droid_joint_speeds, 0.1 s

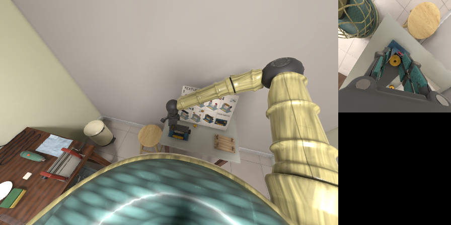R joints 98 11 55 110 86 56 -14, 567 103 122, 0 0 -100, 93 37 0, 35. Torso joints 823. Camera 123 18 864, 60 15 -78, 24 -97 0

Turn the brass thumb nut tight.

[0.05, -0.04, -0.06, -0.01, 0.04, -0.06, -1.90, 0.69, 0.001]
